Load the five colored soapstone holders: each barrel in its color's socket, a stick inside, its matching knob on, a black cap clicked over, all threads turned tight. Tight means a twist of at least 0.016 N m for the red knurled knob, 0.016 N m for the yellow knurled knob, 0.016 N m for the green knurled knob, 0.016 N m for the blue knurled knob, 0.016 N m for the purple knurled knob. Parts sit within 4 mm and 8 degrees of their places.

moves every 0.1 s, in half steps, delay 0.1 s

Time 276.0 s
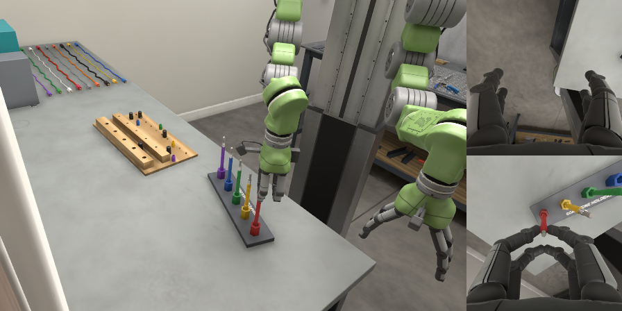C533 R531631410500600500514500599007t519488646i518511646m482505643r482494643e541586485 L594624366500600500424500565126t518574647i518426647m482426647r482574647e613580439

R491498489500618500500
R487498491500618500500
R486498493500618500500
R483498496499616502500
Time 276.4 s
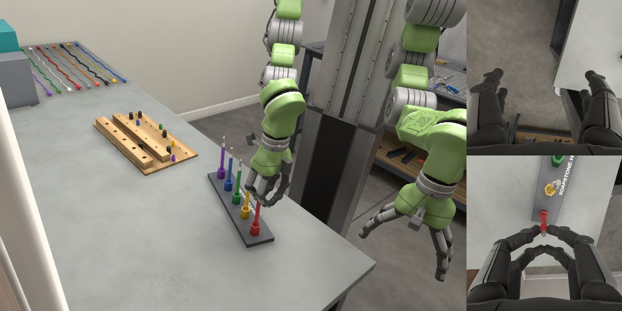C533 R529631407500600500586500551007t519488646i518511646m482505643r482494643e539587481 L594624366500600500424500565126t518574647i518426647m482426647r482574647e613580439

R483498500497616501500
R482498505498616499500
R482498509500618500500
R482498512500618500500
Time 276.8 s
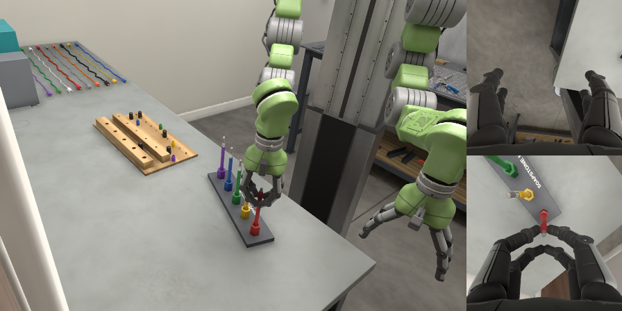C533 R525631406500600500597500477007t519488646i518511646m482505643r482494643e538588480 L594624366500600500424500565126t518574647i518426647m482426647r482574647e613580439

R487498515500616500500
R490498518500616500500
R494498520500616500500
R498498521500616500500
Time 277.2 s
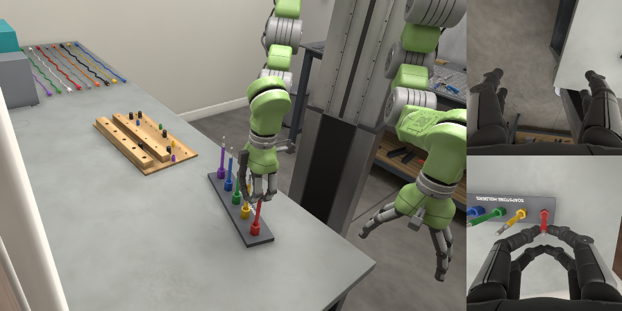C533 R522631409500600500533500406007t518488646i518511646m482505643r482494643e537589482 L594624366500600500424500565126t518574647i518426647m482426647r482574647e613580439

R501498520500610500500
R504498519500600500500t500510496i500485494m500490496r500510496
R504498515500576500500t500503499i500495498m500496499r500504499
R502500511500550500500t500499500i500501500m500501500r500499500
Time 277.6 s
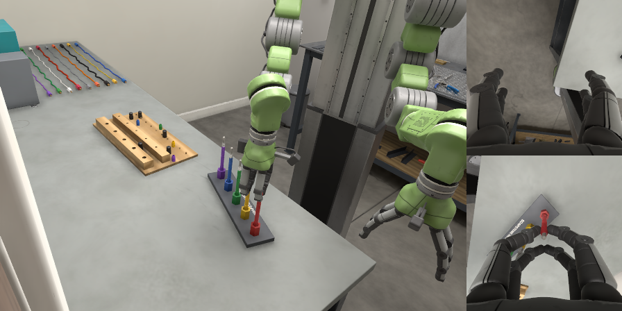C533 R523631412500600500457500410007t518489646i518512646m482505644r482494644e537592484 L594624366500600500424500565126t518574647i518426647m482426647r482574647e614580439

R499500509500526500500t500498500i500501500
Rt500497500i500502500m500502500r500498500
R498498503t500497500i500502500m500502500r500498500
Ri500503500m500503500r500497500
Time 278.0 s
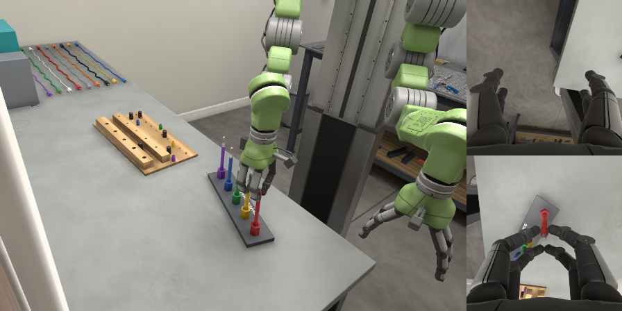C533 R523631413500600500442500419012t518486646i518514646m482507644r482492644e537592485 L594624366500600500424500565126t518574647i518426647m482426647r482574647e613580439

hold
Rt500499500i500502500m500506501r500495501
Rt501498501m500507502r500494502
R501496503t501497501i500502500m500508502r500493502
